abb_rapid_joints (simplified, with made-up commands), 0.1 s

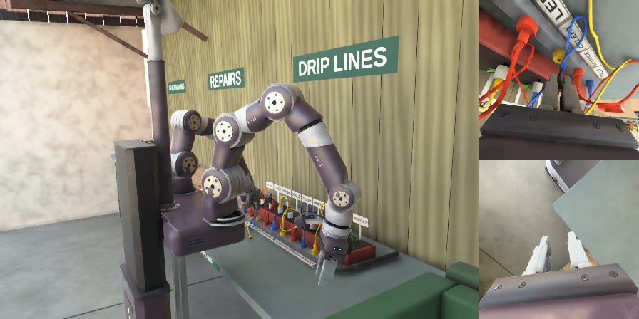R joints 60 16 36 100 -1 41 -29, 205 -449 183, -12 19 -97, 52 85 10, 32. L joints 17 15 78 62 49 -16 -29, 497 371 101, 48 37 -80, -63 78 -2, 11. Torso joints 796. Base. Camera -368 -1096 636, 46 87 -17, 88 -48 -4
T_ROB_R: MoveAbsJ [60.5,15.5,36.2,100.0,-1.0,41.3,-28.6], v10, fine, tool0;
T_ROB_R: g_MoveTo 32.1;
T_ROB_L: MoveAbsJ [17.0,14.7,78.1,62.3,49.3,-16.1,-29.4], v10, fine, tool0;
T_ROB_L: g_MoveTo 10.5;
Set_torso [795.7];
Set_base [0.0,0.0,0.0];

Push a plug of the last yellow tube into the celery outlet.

T_ROB_R: MoveAbsJ [60.4,15.9,36.3,99.9,-1.1,41.0,-28.6], v20, fine, tool0;
T_ROB_L: MoveAbsJ [16.6,14.9,81.4,58.9,46.0,-17.9,-27.1], v150, fine, tool0;
T_ROB_L: g_MoveTo 0.1;
Set_torso [796.6];
Set_base [0.0,-0.1,0.0];
